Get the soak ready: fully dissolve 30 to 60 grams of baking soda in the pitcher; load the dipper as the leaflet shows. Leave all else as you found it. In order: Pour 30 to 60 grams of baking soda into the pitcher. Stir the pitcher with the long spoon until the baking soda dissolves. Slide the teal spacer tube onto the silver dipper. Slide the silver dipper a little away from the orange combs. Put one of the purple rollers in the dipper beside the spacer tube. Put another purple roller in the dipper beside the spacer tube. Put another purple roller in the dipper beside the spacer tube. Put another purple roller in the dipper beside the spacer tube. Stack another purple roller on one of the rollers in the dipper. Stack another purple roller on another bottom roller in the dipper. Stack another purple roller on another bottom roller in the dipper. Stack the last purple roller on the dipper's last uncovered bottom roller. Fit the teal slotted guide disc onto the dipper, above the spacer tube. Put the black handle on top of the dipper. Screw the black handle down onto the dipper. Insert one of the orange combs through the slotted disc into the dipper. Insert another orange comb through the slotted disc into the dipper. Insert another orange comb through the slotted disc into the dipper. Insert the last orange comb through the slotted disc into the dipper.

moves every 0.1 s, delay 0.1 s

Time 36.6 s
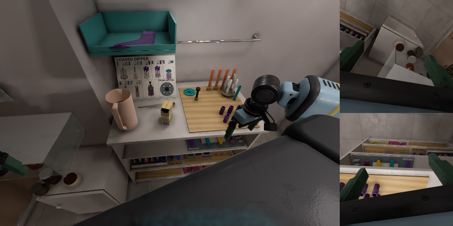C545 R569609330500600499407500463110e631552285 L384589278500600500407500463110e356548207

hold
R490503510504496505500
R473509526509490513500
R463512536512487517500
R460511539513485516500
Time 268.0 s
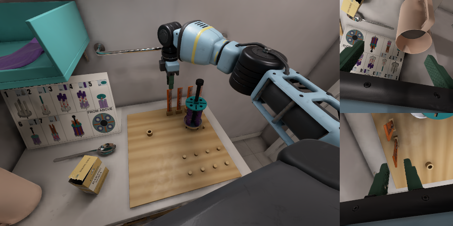C545 R497587380500600500524500403028e550536325 L391548259484590540407500463110e359545191

R501515500
R501513501
R500510500
R500506500
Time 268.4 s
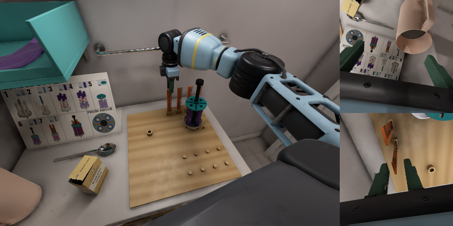C545 R497592380500600500524500403028e551539325 L391548259484590540407500463110e359545191

R500503500
hold
R500500500500500500472
R500500500
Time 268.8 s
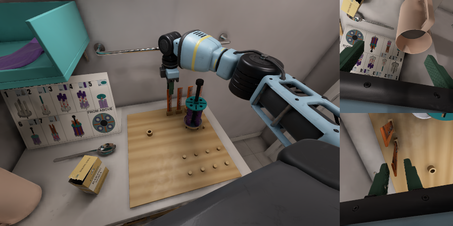C545 R497593380500600500524500403025e551540325 L391548259484590540407500463110e359545191

hold
hold
R500498500
R500487499
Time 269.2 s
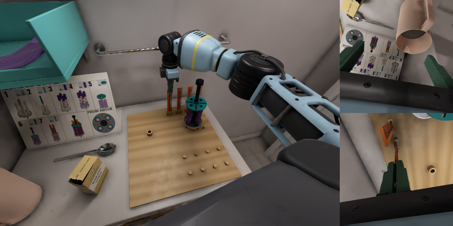C545 R497593380500600500524500403003e551540325 L391548259484590540407500463110e359545191

R501474497
R505466491500502500500e513481500
R509466483500503500500e524480500
R514467473500504501500
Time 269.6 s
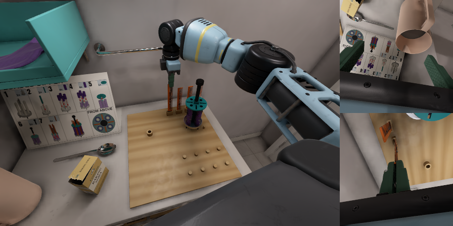C545 R499579376500600501522501402003e557532325 L391548259484590540407500463110e359545191

R518469464499506501500
R521469460499507500500
R521470459499507500500
R520470459499506501500e535487491
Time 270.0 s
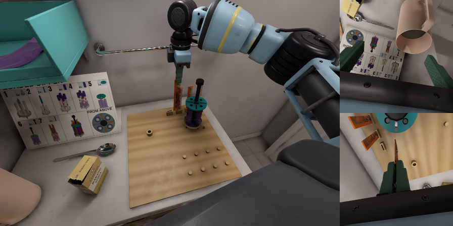C545 R508566360499600501512501401003e574527323 L391548259484590540407500463110e359545191

R521470461499506501500
R524473468499507500500
R526478478499507500500e528488488
R532484496499507501500e528487487
